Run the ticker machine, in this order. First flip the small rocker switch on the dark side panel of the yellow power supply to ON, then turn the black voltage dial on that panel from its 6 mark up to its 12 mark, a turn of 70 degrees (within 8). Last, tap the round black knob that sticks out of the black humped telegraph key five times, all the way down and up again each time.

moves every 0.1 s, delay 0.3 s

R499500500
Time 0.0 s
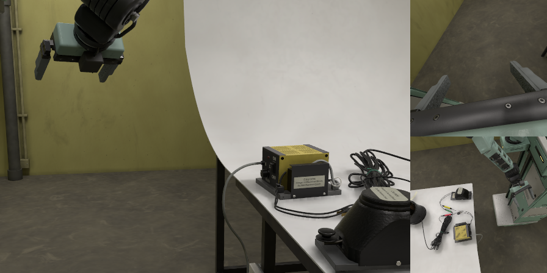C510 R434515475451555568583507555110e517417429

hold
R498501500501498498500
R497502500502495496500
R496504500503492494500e500500501
R495506501504489492500e499501502
R494508501505485489500e497501503
R493510501507482487500e494500505
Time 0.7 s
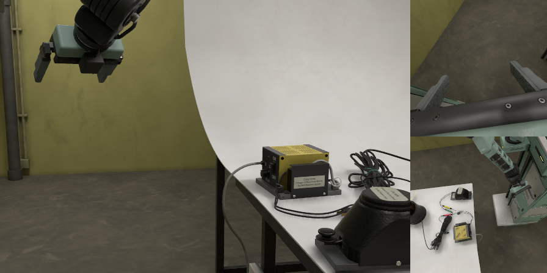C510 R434516475450555567581503559110e516417430

R493512500508479485500e493501506
R494515500510476483500e493501507
R495517499511472481500e492501507
R497519498512469479500e492501507
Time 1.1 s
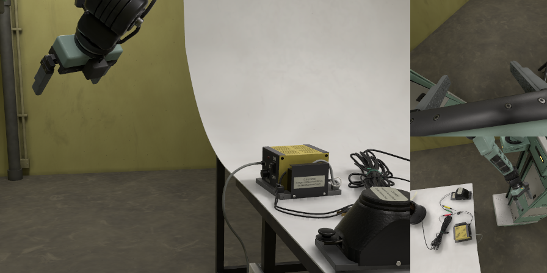C510 R431520475445558560565485575110e515418431

R500521498513466477500e491501508
R503523498514464477500e489501509
R508524499514462476500e488501509
R512525499514459475500e488501509
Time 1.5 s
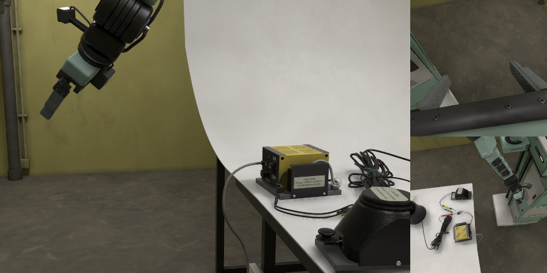C510 R430527475441566546522459588110e511418434

R517525499514457475500
R523526500513456475500
R528524502512454475500
R534522505510453475500e488502508
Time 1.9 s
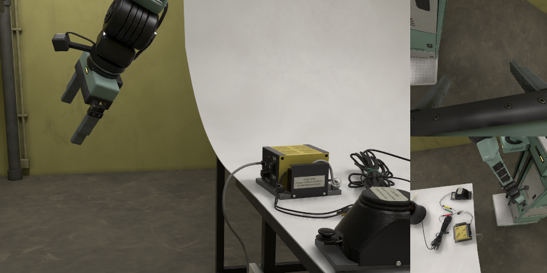C510 R434538475445579528457445572110e507419438

R538519507509452475500
R542516509507452475500
R545511511504453475500e483500509
R547507514502455476500e483500509
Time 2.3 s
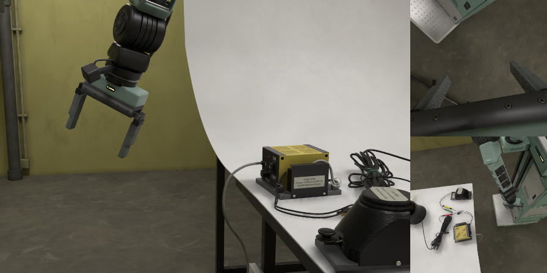C510 R447548476463592510409462516110e502420441

R548502517499456476500e483499508
R549499518497458476500e483501508
R552497520496460476500e480501509
R555497523495462476500e475502511
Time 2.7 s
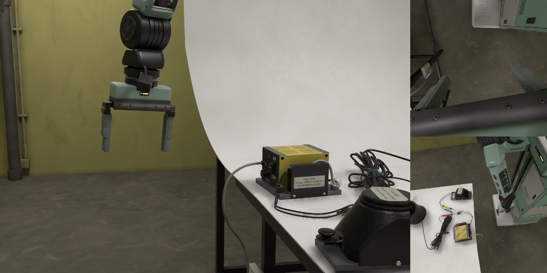C510 R466552481494600501413495451110e496420445

R556496526495463475500e470503512
R553492527494465476500e469504512
R547486527494469478500e471503510
R540482527494473479500e474502508
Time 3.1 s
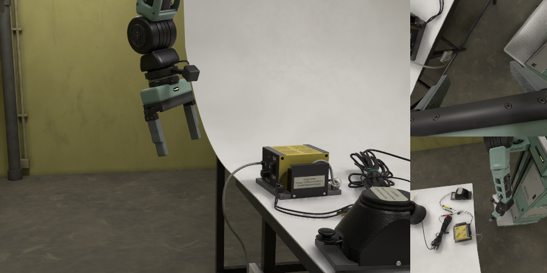C510 R488552490528596500455513412110e489421449

R533481526494476481500e476502506
R526481524494480484500e479502505
R520482520495484486500e483502504
R514484516496488489500e487502503
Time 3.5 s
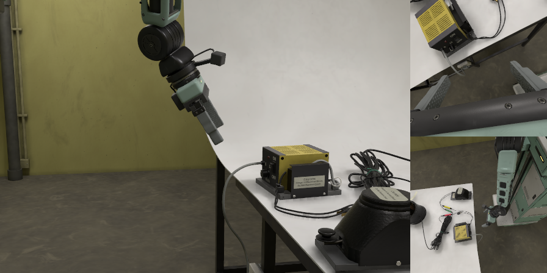C510 R507546501554584510501511401110e478423453

R509488511497491492500
R505492506498495495500
hold
hold
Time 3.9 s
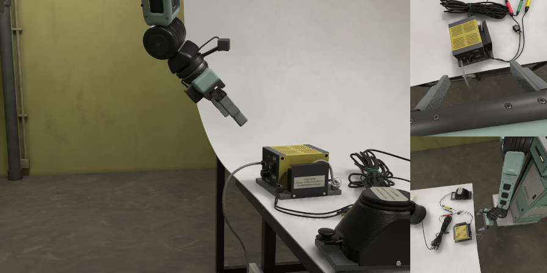C510 R515539509565574517524502403110e471424454

hold
hold
hold
R499499499
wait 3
R501513500500500500460
